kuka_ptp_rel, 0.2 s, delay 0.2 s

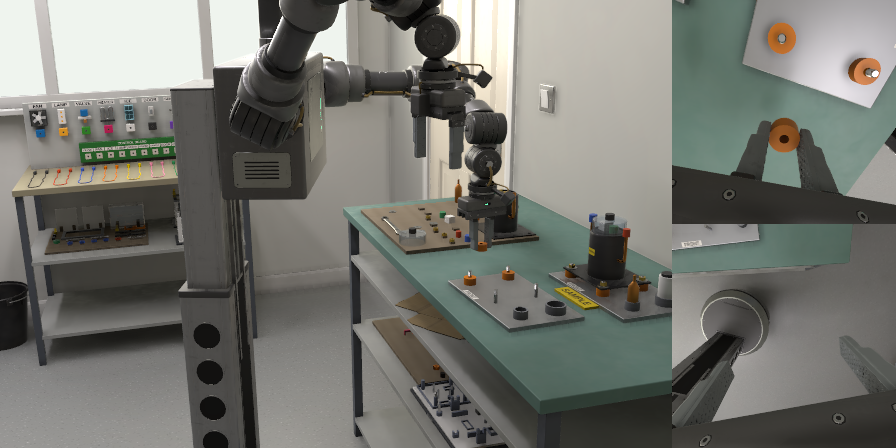R joints -28 139 49 130 -66 37 141, 389 -300 392, 0 0 -100, 50 -87 0, 110. L joints 89 23 -111 98 -69 -4 103, 508 177 77, 0 0 -100, -88 -47 0, 28. Torso joints 828. Base. Camera 360 -1677 666, -11 95 -28, 99 10 -3

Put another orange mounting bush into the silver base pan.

L: PTP_REL {A1 0.36, A2 -7.30, A3 -0.59, A4 -5.52, A5 0.36, A6 2.27, A7 -2.86}
L: GRIP(25.2)
